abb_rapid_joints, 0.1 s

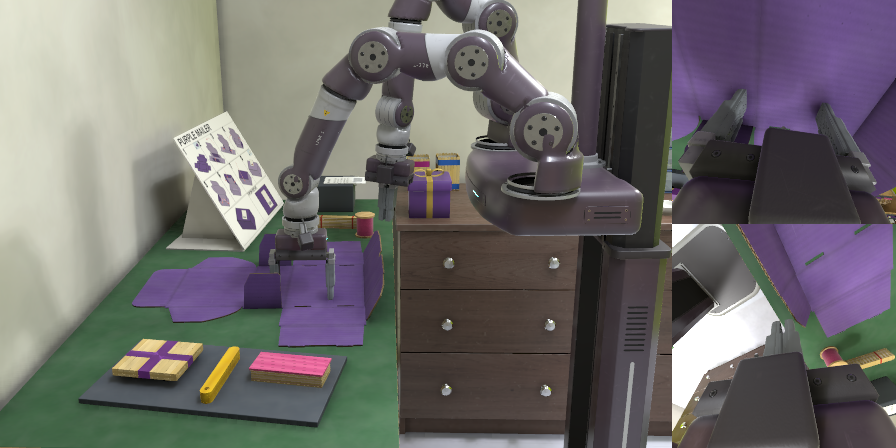R joints -13 13 31 129 -31 3 -28, 310 -136 106, 8 -1 -100, 95 -31 8, 4. L joints -14 47 28 78 0 27 -76, 477 83 15, 0 0 -100, -100 1 0, 94. Torso joints 724. Base. Camera 357 1437 561, 4 -96 -29, -100 -3 -2
T_ROB_R: MoveAbsJ [-13.3,13.2,30.7,129.0,-30.9,3.1,-27.7], vmax, fine, tool0;
T_ROB_R: g_MoveTo 4.5;
T_ROB_L: MoveAbsJ [-14.1,47.3,27.5,78.5,0.1,26.9,-76.3], vmax, fine, tool0;
T_ROB_L: g_MoveTo 93.6;
Set_torso [724.4];
Set_base [0.0,0.0,0.0];

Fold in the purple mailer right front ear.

T_ROB_R: MoveAbsJ [-8.8,0.9,52.4,121.4,-35.7,2.3,-20.8], vmax, fine, tool0;
T_ROB_R: g_MoveTo 0.0;
T_ROB_L: MoveAbsJ [-14.0,49.0,27.7,77.4,0.1,26.5,-76.8], vmax, fine, tool0;
T_ROB_L: g_MoveTo 94.0;
Set_torso [723.3];
Set_base [0.0,0.1,0.0];
